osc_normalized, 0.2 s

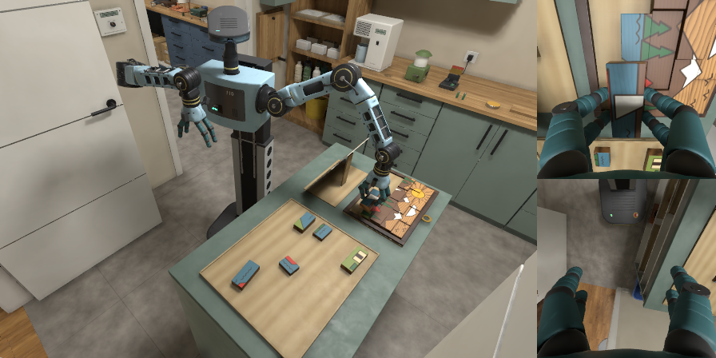R 347 29 1169, 0 0 -100, 0 100 0, 112, tips 19 -66 131, 19 66 131, -19 66 131, -19 -66 131. L 109 683 948, 1 0 -100, 26 96 0, 39, tips 19 27 131, 19 -28 131, -19 -28 131, -19 28 131. Base. Camera 1062 682 1787, -67 -33 -66, -46 89 2

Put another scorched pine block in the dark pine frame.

[0.000, 0.000, 0.000, 0.000, 0.000, 0.000, -1.00, 0.000, 0.000, 0.000, 0.000, 0.000, 0.000, 0.000, 0.000, 0.000, 0.000, 0.000, 0.000, -0.357, 0.083, -0.020, 0.000, 0.000, 0.000, 0.56, 0.000, 0.000, 0.000, 0.000, 0.000, 0.000, 0.000, 0.000, 0.000, 0.000, 0.000, 0.000, 0.000, 0.000, 0.000]
